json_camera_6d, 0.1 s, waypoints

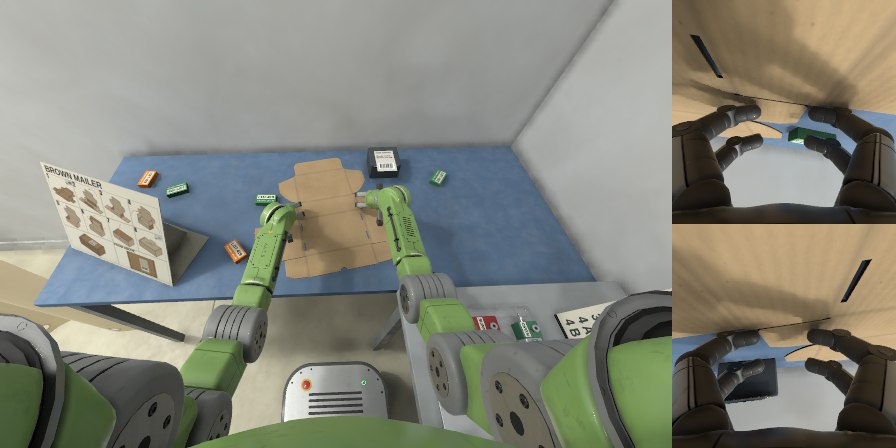R 133 -97 982, -14 -11 98, -99 4 -13, 46, tips 18 -31 131, 18 31 131, -18 31 131, -18 -31 131. L -191 -38 944, -13 -10 99, -95 30 -9, 46, tips 18 31 130, 18 -31 131, -18 -31 131, -18 31 131. Base. Head -2 56. Camera 778, 0 -56 -83
{"right": {"position": [0.133, -0.097, 0.982], "rotation": [0.029, 0.993, 0.115, -0.990, 0.044, -0.133], "gripper": 0.046, "thumb": [0.018, -0.031, 0.131], "index": [0.018, 0.031, 0.131], "middle": [-0.018, 0.031, 0.131], "ring": [-0.018, -0.031, 0.131]}, "left": {"position": [-0.191, -0.038, 0.944], "rotation": [0.285, 0.949, 0.135, -0.950, 0.299, -0.094], "gripper": 0.046, "thumb": [0.018, 0.031, 0.130], "index": [0.018, -0.031, 0.131], "middle": [-0.018, -0.031, 0.131], "ring": [-0.018, 0.031, 0.131]}, "base": [0.000, 0.000, 0.000], "head": [-0.033, 0.978]}

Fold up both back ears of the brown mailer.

{"right": {"position": [0.135, -0.066, 0.964], "rotation": [0.046, 0.993, 0.110, -0.987, 0.062, -0.148], "gripper": 0.046, "thumb": [0.018, -0.031, 0.130], "index": [0.018, 0.031, 0.131], "middle": [-0.018, 0.031, 0.131], "ring": [-0.018, -0.031, 0.131]}, "left": {"position": [-0.191, -0.021, 0.933], "rotation": [0.257, 0.957, 0.136, -0.961, 0.269, -0.071], "gripper": 0.046, "thumb": [0.018, 0.031, 0.131], "index": [0.018, -0.031, 0.131], "middle": [-0.018, -0.031, 0.131], "ring": [-0.018, 0.031, 0.131]}, "base": [0.000, -0.001, 0.000], "head": [-0.042, 0.976]}
